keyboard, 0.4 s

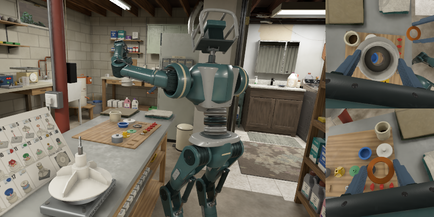R -77 231 1563, -69 71 12, 17 -1 99, 57. L -249 106 1511, 19 91 38, 90 0 -44, 79. Base. Camera 507, 1 22 97, 100 -5 0

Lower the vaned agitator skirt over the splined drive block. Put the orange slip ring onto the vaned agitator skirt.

R> x10 L> x9 B -4 9 3.2
